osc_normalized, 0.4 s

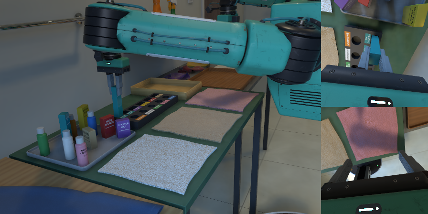R 431 -256 989, 0 0 -100, 0 -100 0, 110. L 666 190 877, 0 1 -100, 99 11 0, 21. Base. Camera -68 942 1173, 55 -77 -33, -82 -57 -6

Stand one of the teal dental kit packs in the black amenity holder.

[0.000, 0.000, 0.000, 0.000, 0.000, 0.000, -1.00, 0.001, -0.002, -0.097, 0.000, 0.000, 0.000, 0.68, 0.000, 0.000, 0.000]
